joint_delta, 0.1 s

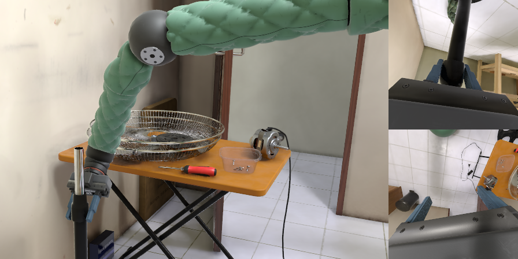R joints 105 31 -83 112 -73 98 -97, 641 4 1150, 0 0 -100, 0 100 0, 110. L joints 61 71 -113 58 86 -87 156, 423 941 548, -73 20 -65, -27 -96 1, 47. Torso joints 608. Camera -742 747 1093, 97 -9 -25, -8 -100 4

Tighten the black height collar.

L511517491552427528479495
